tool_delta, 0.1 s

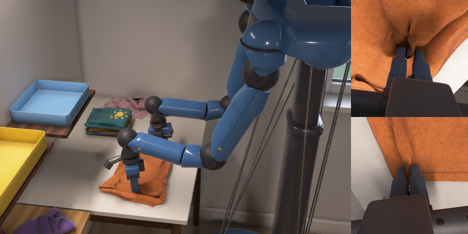R -37 1206 1746, 21 98 -3, -96 22 15, 7. L -150 1204 1493, 8 100 -1, 14 -2 -99, 13. Base. Camera 1232, 0 51 86, 100 0 0

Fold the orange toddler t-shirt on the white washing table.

R500501500499500500513 L499500500500500500508
